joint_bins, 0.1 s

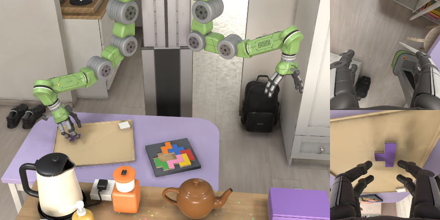R joints 42 4 52 46 128 160 -109, 429 -418 50, -2 40 -92, -100 -4 0, 53, tips 18 -34 147, 18 35 147, -18 35 146, -18 -35 146. L joints 53 -14 95 40 112 162 161, 348 526 204, 8 0 -100, 25 -97 2, 126, tips 18 74 147, 18 -74 147, -18 -74 147, -18 74 147. Torso joints 682. Base. Camera 1948 56 1219, -82 -3 -57, -2 100 -3

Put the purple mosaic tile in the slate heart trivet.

128 129 126 126 136 118 135 108 128 128 128 128 128 128 128 128 128 128 128 128 128 128 127 129 128 128 128 255 128 128 128 128 128 128 128 128 128 128 128 128 129 128 128 128
